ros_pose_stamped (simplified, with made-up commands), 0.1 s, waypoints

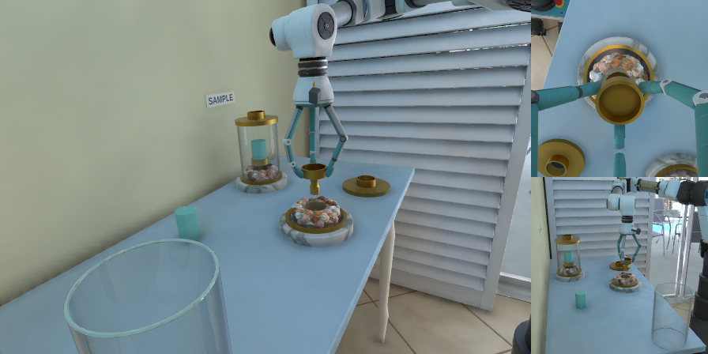R 382 -263 150, 1 0 -100, 91 -41 0, 53, tips 0 -33 199, 29 16 200, -28 16 199. Base. Camera 340 391 370, 22 -92 -33, -98 -21 -7
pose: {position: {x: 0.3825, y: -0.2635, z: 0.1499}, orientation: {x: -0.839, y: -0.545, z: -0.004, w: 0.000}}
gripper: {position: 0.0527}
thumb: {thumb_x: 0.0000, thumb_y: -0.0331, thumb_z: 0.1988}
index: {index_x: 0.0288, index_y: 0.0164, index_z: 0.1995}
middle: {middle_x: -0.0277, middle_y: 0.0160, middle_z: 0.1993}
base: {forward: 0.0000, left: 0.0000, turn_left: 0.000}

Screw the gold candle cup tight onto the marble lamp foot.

pose: {position: {x: 0.3822, y: -0.2717, z: 0.1359}, orientation: {x: -0.814, y: -0.581, z: 0.002, w: -0.002}}
gripper: {position: 0.0377}
thumb: {thumb_x: 0.0000, thumb_y: -0.0173, thumb_z: 0.1954}
index: {index_x: 0.0098, index_y: 0.0034, index_z: 0.1935}
middle: {middle_x: -0.0089, middle_y: 0.0056, middle_z: 0.1939}
base: {forward: 0.0000, left: -0.0002, turn_left: 0.000}
